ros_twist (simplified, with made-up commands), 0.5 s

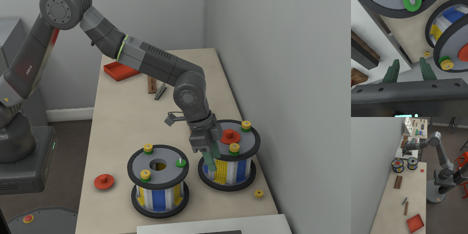R 694 -234 191, 29 -12 -95, 36 93 0, 44. Base. Camera 545 -994 903, 5 81 -59, 100 -7 -2

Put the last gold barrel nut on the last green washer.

twist: {linear: {x: 0.031, y: 0.001, z: -0.005}, angular: {x: -0.02, y: -0.06, z: 0.26}}
gripper: {position: 0.044}
cmd_vel: {linear: {x: 0.000, y: 0.000}, angular: {z: 0.000}}
